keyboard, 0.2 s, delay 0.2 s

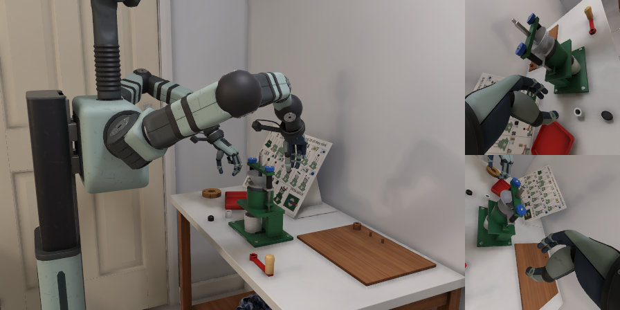R 165 331 1208, -1 100 1, 42 0 91, 42, tips 13 12 104, 20 66 105, 5 67 105, -8 34 55. L -15 437 1528, 0 100 0, -92 0 39, 37, tips 13 -14 104, 20 -64 105, 5 -64 105, -8 -34 56. Base. Camera 609, 0 24 97, 100 0 0

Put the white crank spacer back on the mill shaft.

R> x1 L> f41 q4 x1
